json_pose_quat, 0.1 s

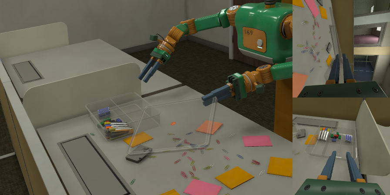R 547 -192 137, 76 4 -65, 4 -100 -2, 34. L 505 194 161, 97 -14 -19, 19 -1 98, 9. Camera 1131 1105 668, -38 -84 -40, -89 45 -10
{"right": {"position": [0.547, -0.192, 0.137], "rotation": [0.017, -0.909, -0.016, -0.416], "gripper": 0.034}, "left": {"position": [0.505, 0.194, 0.161], "rotation": [0.483, 0.579, 0.512, 0.412], "gripper": 0.009}}

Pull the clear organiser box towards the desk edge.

{"right": {"position": [0.565, -0.188, 0.120], "rotation": [0.012, -0.908, -0.001, -0.419]}, "left": {"position": [0.521, 0.200, 0.160], "rotation": [0.465, 0.571, 0.535, 0.414], "gripper": 0.006}}
